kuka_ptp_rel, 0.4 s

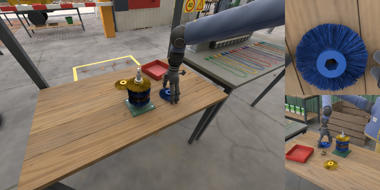R joints 120 36 -126 113 -66 15 -28, 710 -205 21, 0 0 -100, -98 -19 0, 142, tips 0 -83 177, 15 81 178, -15 82 178. Torso joints 464. Camera 139 -8 536, 73 -2 -68, -4 -100 0

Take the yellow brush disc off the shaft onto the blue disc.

PTP_REL {A1 2.84, A2 0.01, A3 1.86, A4 0.17, A5 -2.43, A6 3.30, A7 0.19}
GRIP(139.9)
SET_thumb({thumb_x 0.0, thumb_y 1.4, thumb_z -0.1})
SET_index({index_x 0.0, index_y -1.4, index_z 0.0})
